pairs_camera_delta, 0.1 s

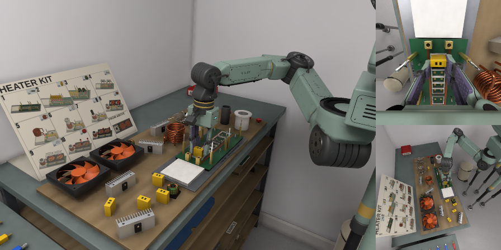R 42 77 909, -5 91 42, -84 -26 47, 30. Base. Camera 514, 4 -90 -42

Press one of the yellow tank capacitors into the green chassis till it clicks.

position x=-1 y=+14 z=+7 rotation rx=+0.0 ry=+0.1 rz=-0.3 grip=-10 | base forward=+0 left=+0 turn_left=+0.0
